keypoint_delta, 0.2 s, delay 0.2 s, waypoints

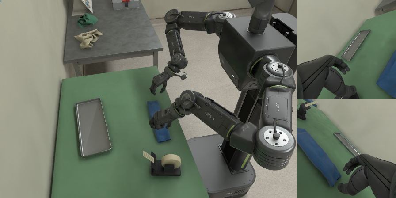R 37 835 897, -15 99 -7, -89 -17 -42, 31, tips 12 17 104, 20 61 105, 5 61 105, -8 34 55, -18 33 50. L 40 740 589, -6 100 1, 100 6 -7, 39, tips 13 -14 104, 20 -65 106, 5 -65 105, -8 -34 55, -18 -33 50. Base. Camera 912, -1 70 71, 100 2 0

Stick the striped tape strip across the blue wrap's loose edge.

R498500499500498500508501504t500500500i500500500m500500500r500500499l500500500 L430506418517497498507503497t500500500i500501500m500500500r500500500l501500499 B500500500
